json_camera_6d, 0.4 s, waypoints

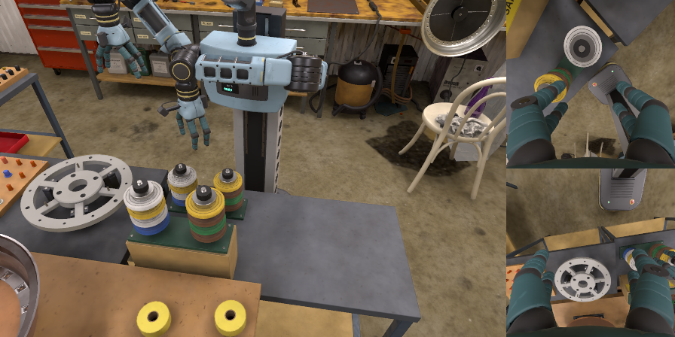R -403 -307 1000, 0 74 67, 96 20 -22, 112, tips 19 -66 131, 19 66 131, -19 66 131, -19 -66 131. L -177 -97 978, -1 75 66, -55 -56 63, 70, tips 18 43 131, 19 -43 131, -19 -43 131, -19 43 131. Base. Camera 1610, 1 -74 -67
{"right": {"position": [-0.403, -0.307, 1.000], "rotation": [0.293, -0.639, 0.711, 0.956, 0.197, -0.216], "gripper": 0.112, "thumb": [0.019, -0.066, 0.131], "index": [0.019, 0.066, 0.131], "middle": [-0.019, 0.066, 0.131], "ring": [-0.019, -0.066, 0.131]}, "left": {"position": [-0.177, -0.097, 0.978], "rotation": [-0.838, 0.356, -0.413, -0.546, -0.557, 0.626], "gripper": 0.070, "thumb": [0.018, 0.043, 0.131], "index": [0.019, -0.043, 0.131], "middle": [-0.019, -0.043, 0.131], "ring": [-0.019, 0.043, 0.131]}, "base": [0.000, 0.000, 0.000]}

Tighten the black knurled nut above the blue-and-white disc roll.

{"right": {"position": [-0.403, -0.307, 1.000], "rotation": [0.293, -0.639, 0.711, 0.956, 0.199, -0.215], "gripper": 0.112, "thumb": [0.019, -0.066, 0.131], "index": [0.019, 0.066, 0.131], "middle": [-0.019, 0.066, 0.131], "ring": [-0.019, -0.066, 0.131]}, "left": {"position": [-0.161, -0.115, 0.989], "rotation": [-0.756, 0.434, -0.491, -0.655, -0.507, 0.560], "gripper": 0.070, "thumb": [0.018, 0.043, 0.131], "index": [0.019, -0.043, 0.131], "middle": [-0.019, -0.043, 0.131], "ring": [-0.019, 0.043, 0.131]}, "base": [0.000, 0.000, -0.001]}
